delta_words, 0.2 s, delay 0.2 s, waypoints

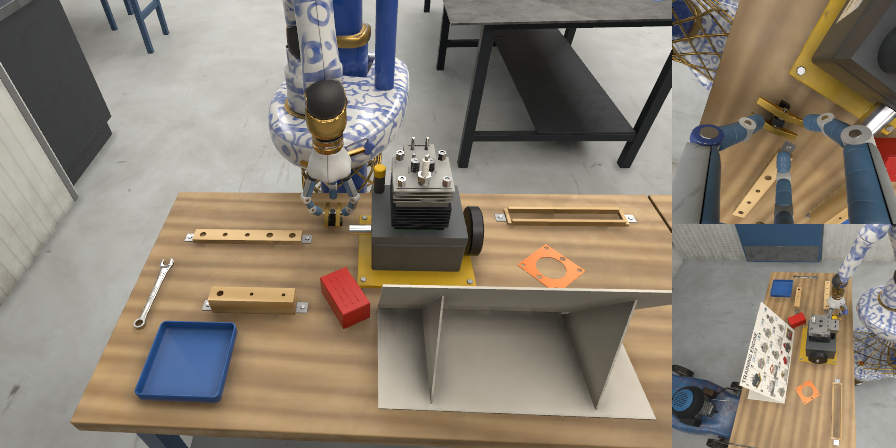R -36 643 717, 0 100 0, -5 0 -100, 51, tips 0 -34 147, 29 17 147, -29 16 146. Base. Camera 1450, -3 70 71, 100 4 0

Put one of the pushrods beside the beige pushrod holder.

R right 19 up 89 near 2 ccw 6 close 31t500516499i487492499m513493499 B501500500
